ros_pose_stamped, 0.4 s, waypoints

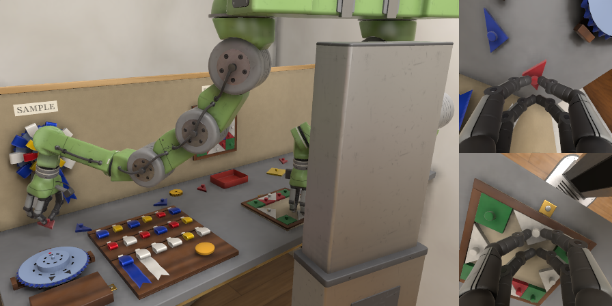R 292 -130 888, 0 0 -100, -68 73 0, 12, tips 18 -13 147, 18 15 146, -18 8 146, -18 -7 146. L 492 648 930, 21 22 -95, -72 69 0, 8, tips 18 10 146, 18 -14 146, -18 -4 146, -18 7 146. Base. Camera -634 553 1452, 86 -40 -31, -41 -91 0
right_pose: {position: {x: 0.2923, y: -0.1304, z: 0.8877}, orientation: {x: 0.365, y: -0.931, z: 0.001, w: 0.001}}
right_gripper: {position: 0.0121}
right_thumb: {thumb_x: 0.0184, thumb_y: -0.0128, thumb_z: 0.1466}
right_index: {index_x: 0.0184, index_y: 0.0154, index_z: 0.1465}
right_middle: {middle_x: -0.0184, middle_y: 0.0078, middle_z: 0.1459}
right_ring: {ring_x: -0.0184, ring_y: -0.0073, ring_z: 0.1458}
left_pose: {position: {x: 0.4915, y: 0.6476, z: 0.9303}, orientation: {x: -0.388, y: 0.909, z: 0.059, w: 0.141}}
left_gripper: {position: 0.0080}
left_thumb: {thumb_x: 0.0182, thumb_y: 0.0100, thumb_z: 0.1456}
left_index: {index_x: 0.0184, index_y: -0.0139, index_z: 0.1459}
left_middle: {middle_x: -0.0184, middle_y: -0.0038, middle_z: 0.1461}
left_ring: {ring_x: -0.0184, ring_y: 0.0069, ring_z: 0.1459}
base: {forward: 0.0000, left: 0.0000, turn_left: 0.000}

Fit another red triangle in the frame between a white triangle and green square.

right_pose: {position: {x: 0.2923, y: -0.1304, z: 0.8897}, orientation: {x: 0.368, y: -0.930, z: -0.003, w: 0.001}}
right_gripper: {position: 0.0388}
right_thumb: {thumb_x: 0.0184, thumb_y: -0.0245, thumb_z: 0.1463}
right_index: {index_x: 0.0184, index_y: 0.0317, index_z: 0.1462}
right_middle: {middle_x: -0.0184, middle_y: 0.0236, middle_z: 0.1465}
right_ring: {ring_x: -0.0184, ring_y: -0.0233, ring_z: 0.1464}
left_pose: {position: {x: 0.5088, y: 0.5408, z: 0.9503}, orientation: {x: -0.314, y: 0.946, z: 0.025, w: 0.075}}
left_gripper: {position: 0.0000}
left_thumb: {thumb_x: 0.0182, thumb_y: 0.0003, thumb_z: 0.1411}
left_index: {index_x: 0.0184, index_y: 0.0005, index_z: 0.1401}
left_middle: {middle_x: -0.0184, middle_y: 0.0128, middle_z: 0.1375}
left_ring: {ring_x: -0.0184, ring_y: -0.0087, ring_z: 0.1384}
base: {forward: 0.0001, left: 0.0001, turn_left: 0.001}
